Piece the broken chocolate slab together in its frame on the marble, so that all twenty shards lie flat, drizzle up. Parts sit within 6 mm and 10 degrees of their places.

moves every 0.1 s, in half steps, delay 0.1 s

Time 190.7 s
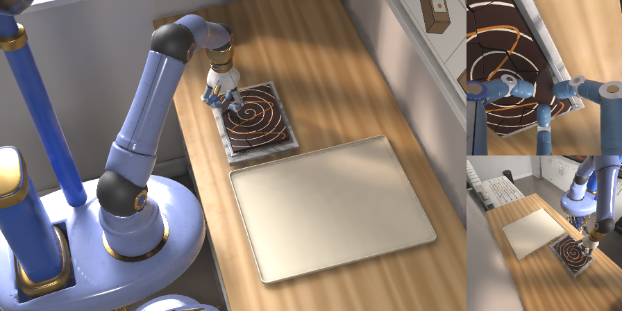C550 R461880615499600499427500568026t500477633i518510632m482509632e443768553

R500500506
hold
Rt500506496i493494495
hold
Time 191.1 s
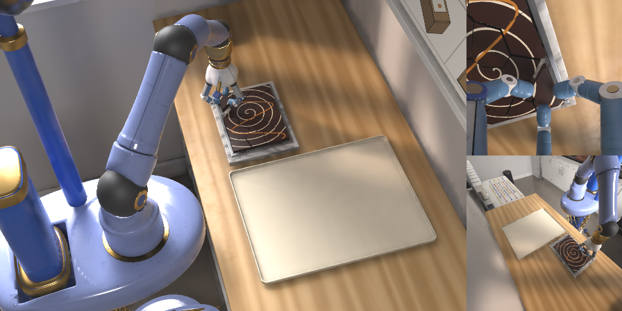C550 R460881618499600501421498561026t500477633i518510632m482509632e444770554

hold
R500508500503498499500
R500516500505498498500
R500520500
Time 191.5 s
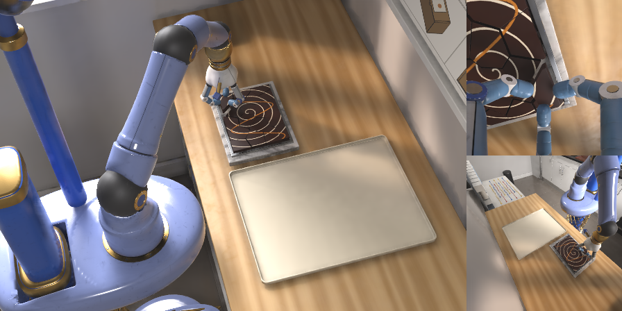C550 R460882618499600502421498561026t500477632i518510632m483509632e444770554

R500520500
R500520500
R500518500
R500510500
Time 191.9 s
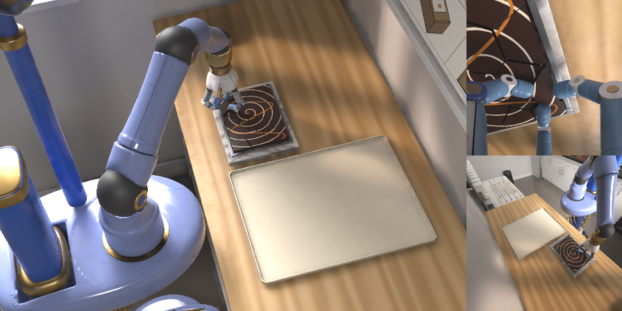C550 R460886619500600503421498561026t500477632i518510632m483509632e444772555

R500504500
Rt500507496i494493495
hold
R501498498500498500500
